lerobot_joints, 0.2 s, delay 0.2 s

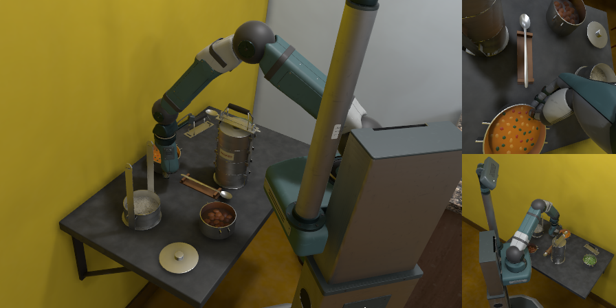R joints -51 54 91 35 -130, 432 398 40, 60 1 -80, -80 -1 -60, 2, tips 15 34 123, 21 51 125, 4 52 125. Torso joints 690. Base. Camera -683 583 964, 75 -27 -60, -27 -96 9
{"j1.pos": -50.7, "j2.pos": 53.9, "j3.pos": 90.8, "j4.pos": 35.1, "j5.pos": -130.5, "grip.pos": 2, "thumb_x.pos": 15.4, "thumb_y.pos": 34.5, "thumb_z.pos": 123.4, "index_x.pos": 20.9, "index_y.pos": 51.3, "index_z.pos": 124.5, "middle_x.pos": 3.6, "middle_y.pos": 52.3, "middle_z.pos": 124.8, "t1.pos": 689.6, "forward.pos": 0.0, "left.pos": 0.0, "turn_left.pos": 0.0}

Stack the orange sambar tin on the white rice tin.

{"j1.pos": -51.3, "j2.pos": 48.7, "j3.pos": 91.1, "j4.pos": 39.6, "j5.pos": -122.4, "grip.pos": 0, "thumb_x.pos": 16.1, "thumb_y.pos": 42.6, "thumb_z.pos": 121.1, "index_x.pos": 21.0, "index_y.pos": 46.5, "index_z.pos": 122.7, "middle_x.pos": 4.6, "middle_y.pos": 49.2, "middle_z.pos": 123.1, "t1.pos": 689.7, "forward.pos": -0.2, "left.pos": 0.0, "turn_left.pos": 0.0}
